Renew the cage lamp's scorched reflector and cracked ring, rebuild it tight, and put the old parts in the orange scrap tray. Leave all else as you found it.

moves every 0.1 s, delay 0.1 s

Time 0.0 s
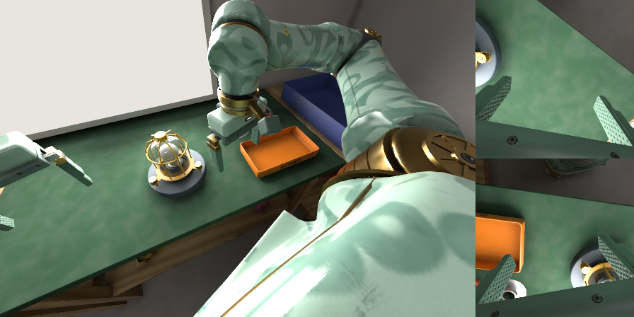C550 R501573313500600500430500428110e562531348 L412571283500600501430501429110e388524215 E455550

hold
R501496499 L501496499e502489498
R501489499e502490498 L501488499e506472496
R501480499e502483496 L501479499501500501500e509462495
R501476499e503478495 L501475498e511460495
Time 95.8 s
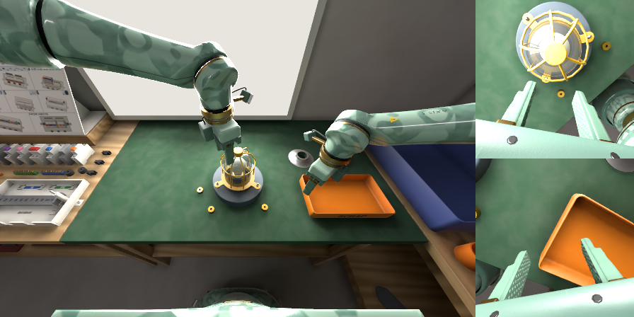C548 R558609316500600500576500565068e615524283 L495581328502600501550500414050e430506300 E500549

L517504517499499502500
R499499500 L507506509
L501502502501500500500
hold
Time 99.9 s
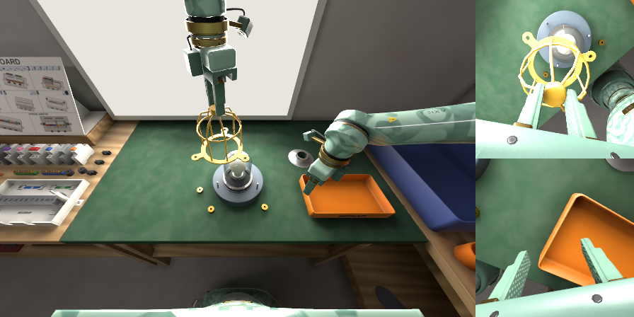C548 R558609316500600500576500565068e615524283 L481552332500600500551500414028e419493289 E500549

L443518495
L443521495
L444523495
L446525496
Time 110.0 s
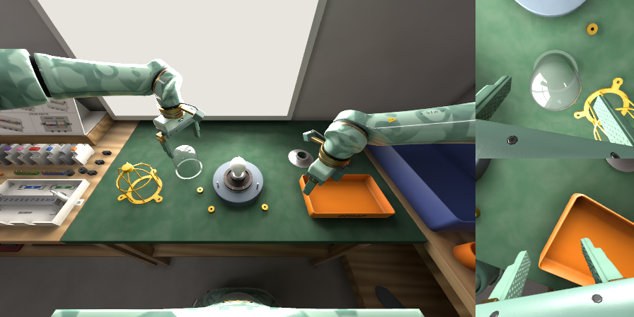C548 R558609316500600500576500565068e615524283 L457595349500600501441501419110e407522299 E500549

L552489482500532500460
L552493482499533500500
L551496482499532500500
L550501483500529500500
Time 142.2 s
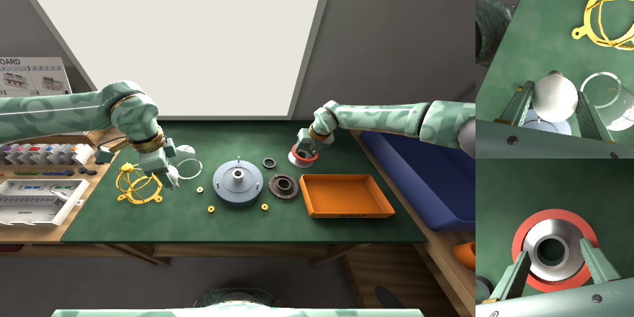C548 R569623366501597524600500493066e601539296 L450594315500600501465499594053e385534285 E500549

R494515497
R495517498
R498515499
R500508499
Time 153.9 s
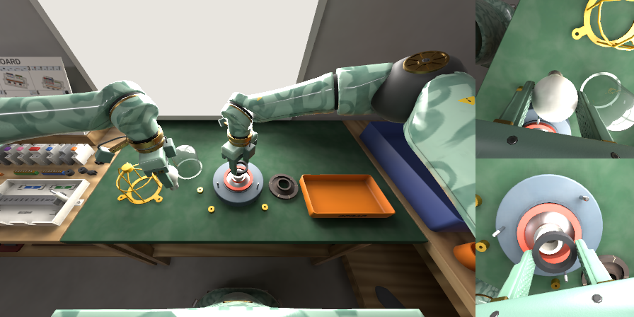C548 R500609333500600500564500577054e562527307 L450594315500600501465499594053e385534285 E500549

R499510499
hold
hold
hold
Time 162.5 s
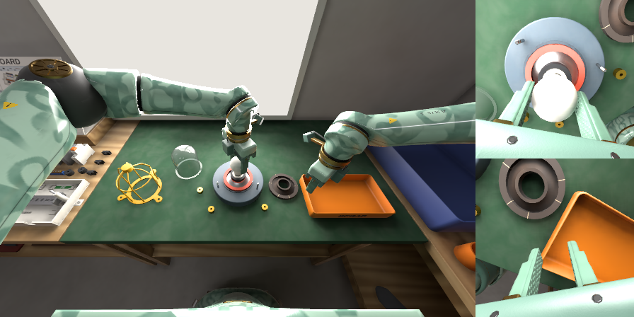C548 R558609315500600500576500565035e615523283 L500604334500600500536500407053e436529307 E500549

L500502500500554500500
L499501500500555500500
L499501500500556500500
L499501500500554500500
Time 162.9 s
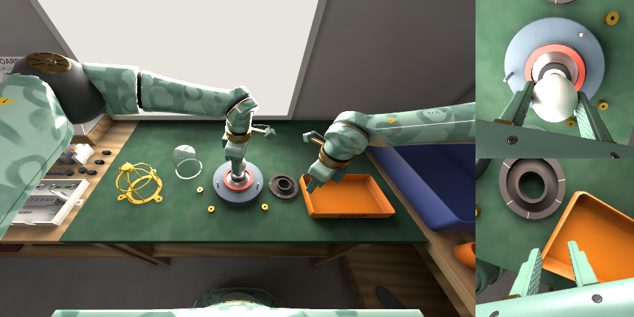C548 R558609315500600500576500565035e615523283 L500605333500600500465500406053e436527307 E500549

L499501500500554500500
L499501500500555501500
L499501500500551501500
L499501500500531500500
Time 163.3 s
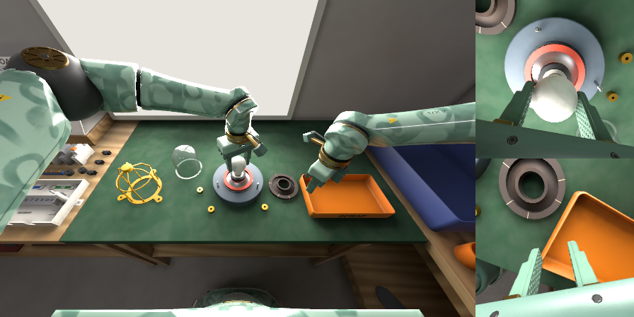C548 R558609315500600500576500565035e615523283 L500605333500600500407500463053e437526306 E500549

L500501500500510501515
L500501500500502501500
hold
hold
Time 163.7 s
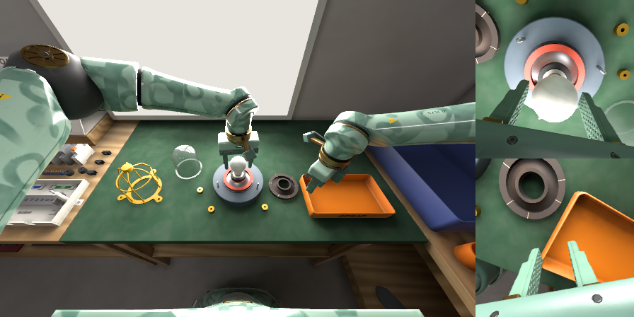C548 R558609315500600500576500565035e615523283 L500605333500600500400500490068e437526306 E500549

L499499500500496500500
L499498500500477500500
L500498500500457500500
L500499500500448500500
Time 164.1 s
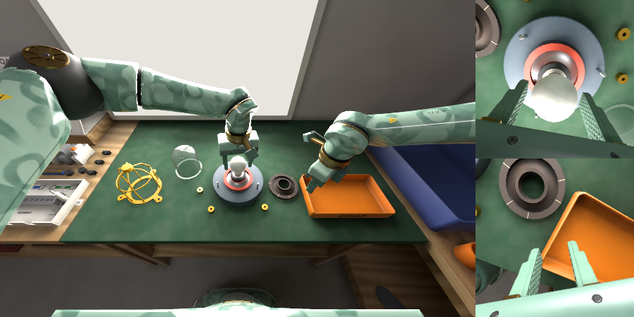C548 R558609315500600500576500565035e615523283 L500605333500600500403500476068e437526306 E500549

L500499499500446500500
L500499499501446500500
L500500499501446500500
L500500499500447500500
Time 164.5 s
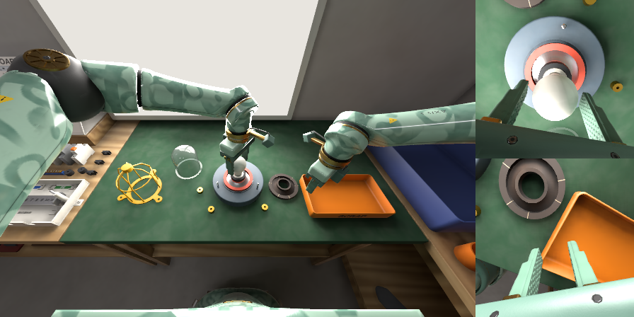C548 R558609315500600500576500565035e615523283 L500604334500600500451500413068e437527306 E500549

L500500500500446500500
L500500500501446500500
L500500499501447500500
L500499499500447500500
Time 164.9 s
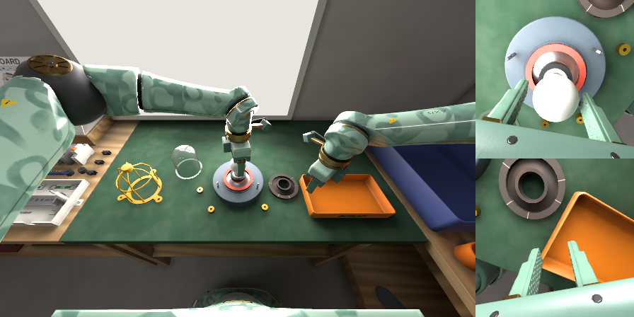C548 R558609315500600500576500565035e615523283 L500605334500600500530500405068e436529307 E500549

L500499500500446500500
L500500499501446500500
L500500499501447500500
L500499499500447500500
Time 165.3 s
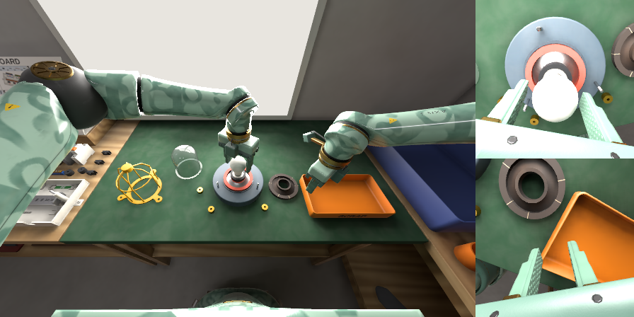C548 R558609315500600500576500565035e615523283 L500605333500600500594500466068e435531307 E500549

L500500500500446500500
L500500500500447500500
L499499499500447500500
L499500499501446500500
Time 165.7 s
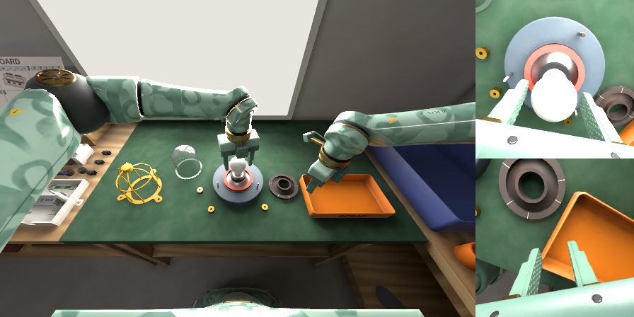C548 R558609315500600500576500565035e615523283 L500605334500600500589500546068e434534307 E500549

L500500500501450500500
L500500499500470500500
L500499499500490500500
hold
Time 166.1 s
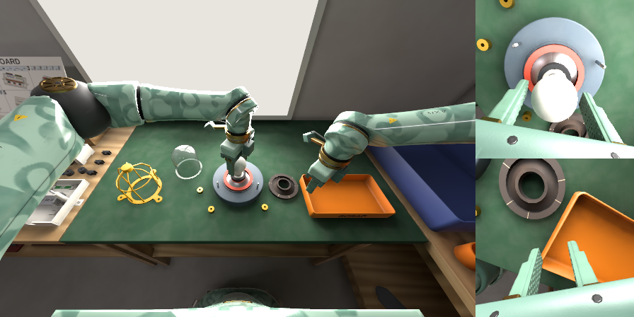C548 R558609315500600500576500565035e615523283 L500605334500600500550500587068e434536307 E500549

hold
L500500500499500500478
L501500500499504500500
L501499499500523500500
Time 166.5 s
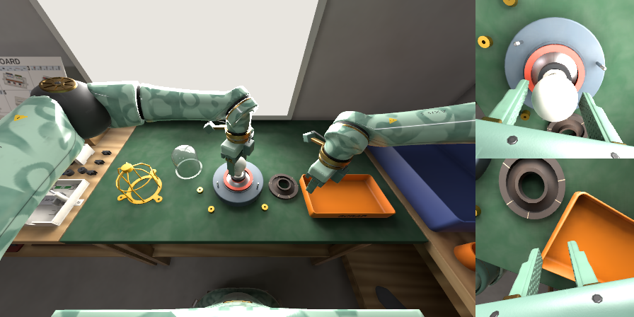C548 R558609315500600500576500565035e615523283 L500605334500600500549500587053e434536307 E500549

L501499499500544500500
L500499499500553500500
L500499499500554500500
L500499499500553500504
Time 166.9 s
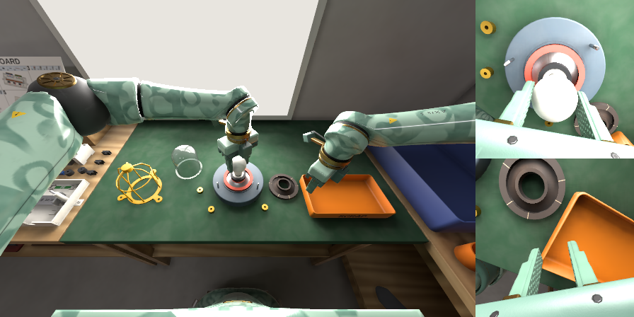C548 R558609315500600500576500565035e615523283 L500605334500600500592500540053e435533307 E500549

L500499499500554500500
L500499499500554500500
L500499499500554500500
L500499499500553500500
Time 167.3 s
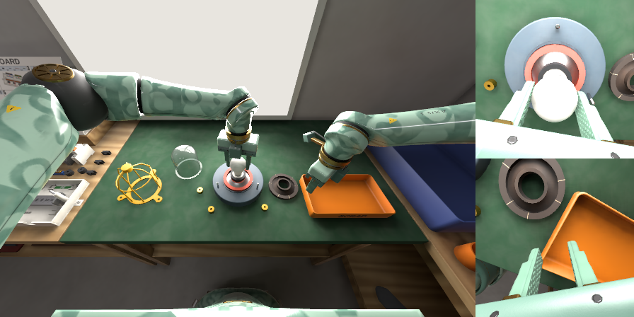C548 R558609315500600500576500565035e615523283 L500605334500600500595500469053e435531307 E500549

L500499499499553500500
L500499500499553500500
L499499500499554500500
L499499500499554500500
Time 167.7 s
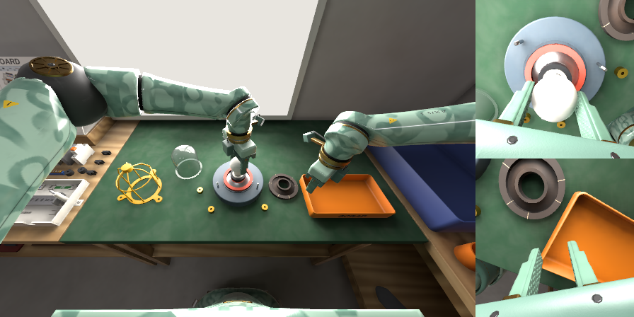C548 R558609315500600500576500565035e615523283 L500605334499600500543500410053e436529307 E500549

L499499500499553500500
L499499500499554500500
L499499500499553500500
L499499500499553500500
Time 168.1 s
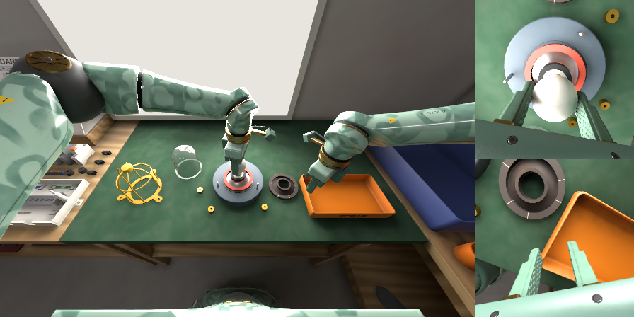C548 R558609315500600500576500565035e615523283 L500605333500600501463501407053e437527307 E500549

L499499500499554500500
L499499501499553501500
L499499501500550501500
L499499501500531501500
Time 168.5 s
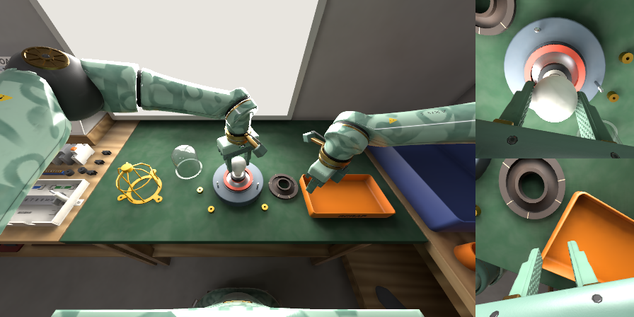C548 R558609315500600500576500565035e615523283 L500605333501600500407501463053e437526306 E500549

L500499501500511501515
hold
hold
hold
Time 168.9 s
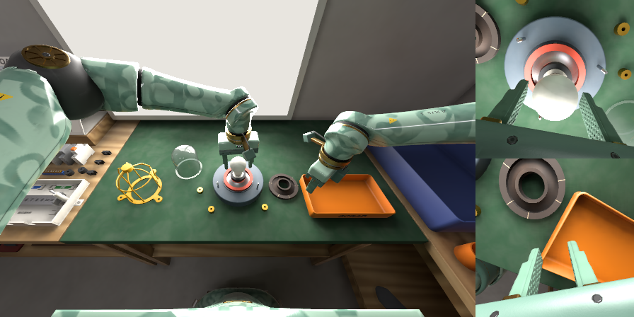C548 R558609315500600500576500565035e615523283 L500605334500600500400500491068e438525306 E500549

L499499499500496500500
L499499499500477500500
L500499500500456500500
L500500500500447500500
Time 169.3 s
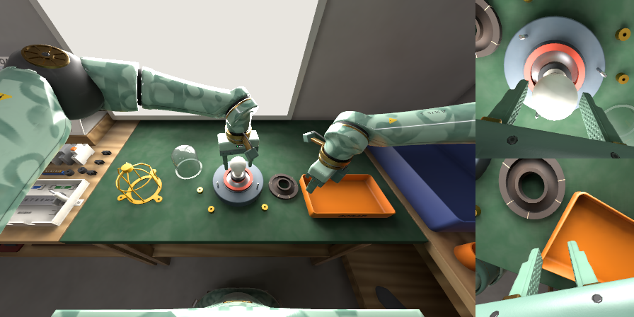C548 R558609315500600500576500565035e615523283 L500605334500600500403500476068e437526306 E500549

L500500499501447500500
L500500499501447500500
L500499499500445500500
L500499500500445500500
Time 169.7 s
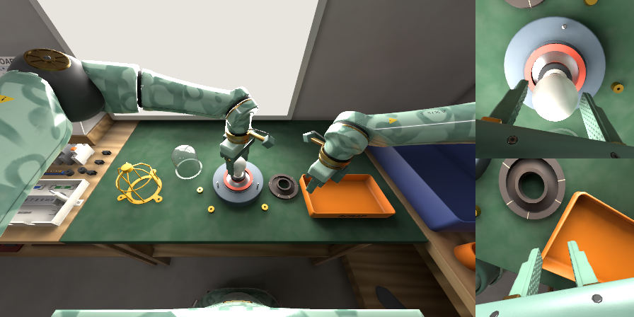C548 R558609315500600500576500565035e615523283 L500605333500600500451500413068e437527306 E500549

L500500500500446500500
L500500499500446500500
L500499499501446500500
L499499499501446501500
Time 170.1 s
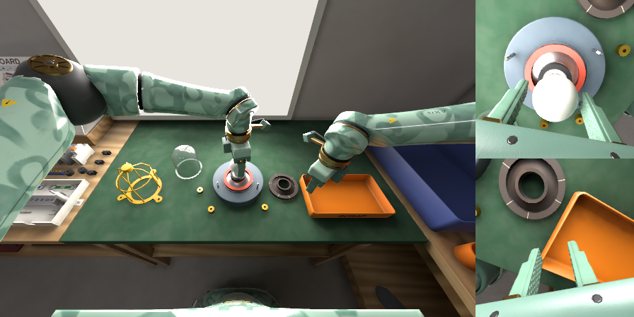C548 R558609315500600500576500565035e615523283 L500605334500600500531500405068e436529307 E500549

L499500499500446500500
L500500500500445500500
L500500500500445500500e498509501
L501499499501446500500
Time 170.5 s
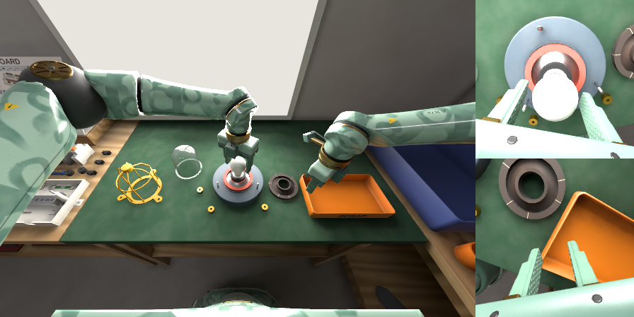C548 R558609315500600500576500565035e615523283 L500605334500600500591500459068e436530307 E500549

L500499499500446500500
L500499500500446500500
L500500500500446501500
L500500499500446500500
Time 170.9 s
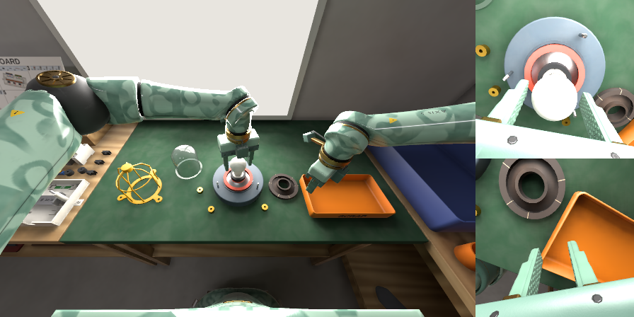C548 R558609315500600500576500565035e615523283 L500605334500600500587500549068e435534307 E500549

L500500499501445500500
L499500499501446500500
L500500499500446500500
L500500499500445500500
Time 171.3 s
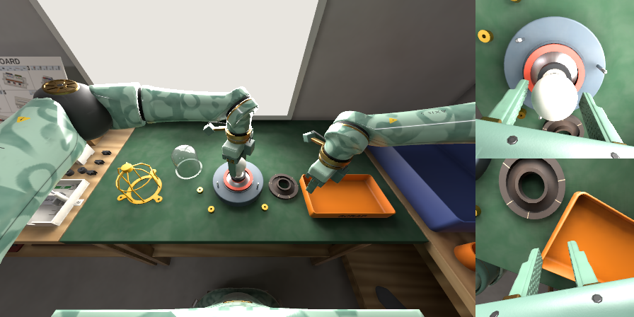C548 R558609315500600500576500565035e615523283 L500605334500600500533500594068e434537307 E500549

L500500499500449501500
L500499500500470500500
L500499500500489500478
hold
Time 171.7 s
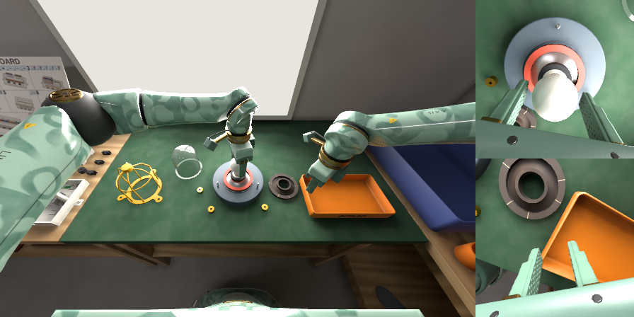C548 R558609315500600500576500565035e615523283 L500605334500600500465500594067e433540307 E500549

hold
hold
L500500500500505500500
L500500500500524500500
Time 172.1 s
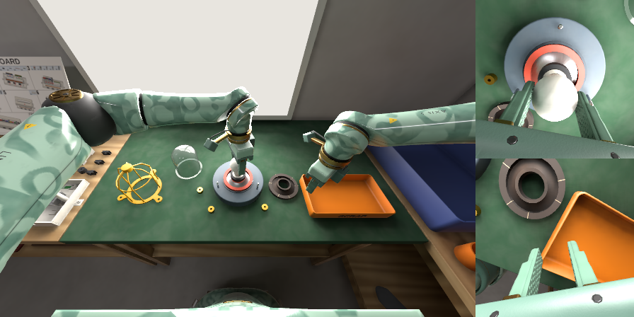C548 R558609315500600500576500565035e615523283 L500605334500600500464500593053e433540307 E500549

L500500500500544500500
L500500500500552500500
L500500500500554500500
L500500500499554500500
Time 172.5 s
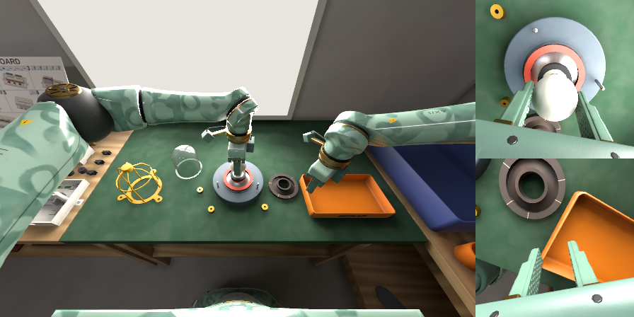C548 R558609315500600500576500565035e615523283 L500605334500600500529500596053e434537307 E500549

L500500500499554500500
L500500500499554500500
L500501500500554500500
L500501500500555500500
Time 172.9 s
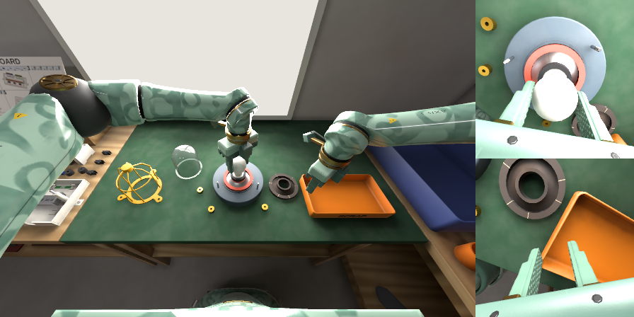C548 R558609315500600500576500565035e615523283 L500605334500600500590500543053e435534307 E500549

L500501500500554500500
L500501500500554500500
L500501500500555500500
L500501500500554500500
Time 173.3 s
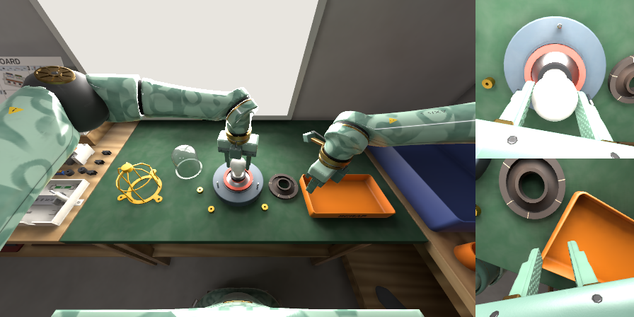C548 R558609315500600500576500565035e615523283 L500605334500600500596500472053e435532307 E500549

L500501500500553500500
L500501500500555500500
L500501500500554500500
L500502500500554500500
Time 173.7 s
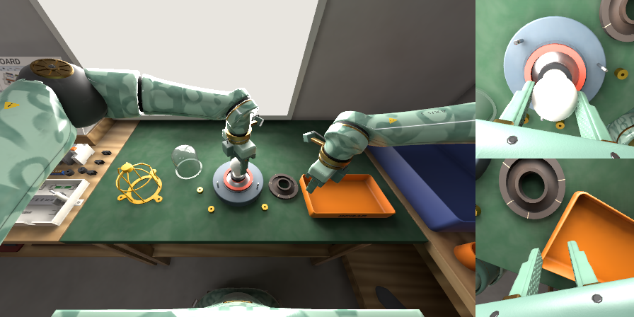C548 R558609315500600500576500565035e615523283 L500606334500600500535500406053e436529307 E500549

L500502500500551500500
L500502500500531500500
L500501500500512500500
hold
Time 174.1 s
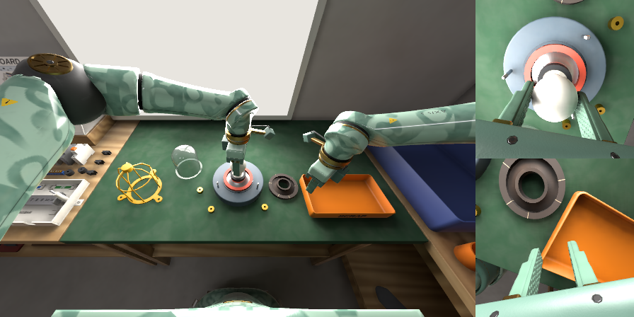C548 R558609315500600500576500565035e615523283 L500606333500600500479500402053e437528307 E500549

hold
L499501500500525500504
L499501500500548500500
L499501500500557500490
